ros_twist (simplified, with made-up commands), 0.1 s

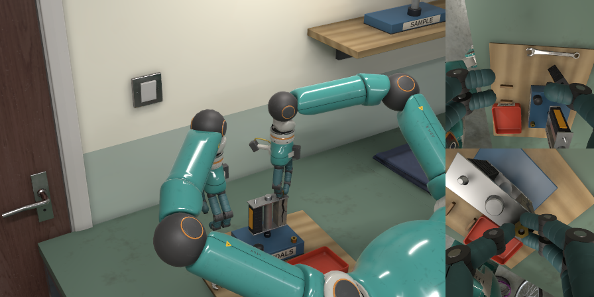R 472 -32 1056, -1 1 -100, 52 -86 -1, 4, tips 0 -12 145, 12 8 146, -12 9 146. L 431 232 1110, 0 0 -100, 97 -25 0, 45, tips 0 32 129, 12 -30 131, -12 -30 131. Base. Camera -500 986 1962, 67 -57 -49, -65 -76 -1

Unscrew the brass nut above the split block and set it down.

right_twist: {linear: {x: -0.012, y: 0.003, z: -0.003}, angular: {x: 0.00, y: 0.00, z: 1.06}}
right_gripper: {position: 0.000}
right_thumb: {thumb_x: 0.000, thumb_y: 0.000, thumb_z: 0.000}
right_index: {index_x: 0.000, index_y: 0.000, index_z: 0.000}
right_middle: {middle_x: 0.000, middle_y: 0.000, middle_z: 0.000}
left_twist: {linear: {x: 0.000, y: 0.000, z: 0.000}, angular: {x: 0.00, y: 0.00, z: 0.00}}
left_gripper: {position: 0.045}
left_thumb: {thumb_x: 0.000, thumb_y: 0.000, thumb_z: 0.000}
left_index: {index_x: 0.000, index_y: 0.000, index_z: 0.000}
left_middle: {middle_x: 0.000, middle_y: 0.000, middle_z: 0.000}
cmd_vel: {linear: {x: 0.000, y: 0.000}, angular: {z: 0.00}}
